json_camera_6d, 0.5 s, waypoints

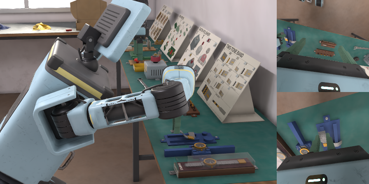R 144 141 1588, 0 95 31, -13 -31 94, 21. L -1 -162 1786, 0 95 31, -13 -31 94, 110. Base. Camera 693, 0 -95 -31
{"right": {"position": [0.144, 0.141, 1.588], "rotation": [-0.992, 0.039, -0.123, -0.129, -0.312, 0.941], "gripper": 0.021}, "left": {"position": [-0.001, -0.162, 1.786], "rotation": [-0.991, 0.044, -0.124, -0.131, -0.310, 0.942], "gripper": 0.110}, "base": [0.000, 0.000, 0.000]}

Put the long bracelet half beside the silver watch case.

{"right": {"position": [0.204, 0.112, 1.547], "rotation": [-0.992, 0.039, -0.123, -0.129, -0.312, 0.941], "gripper": 0.000}, "left": {"position": [-0.001, -0.161, 1.786], "rotation": [-0.991, 0.048, -0.122, -0.131, -0.310, 0.942], "gripper": 0.110}, "base": [0.000, 0.000, 0.000]}
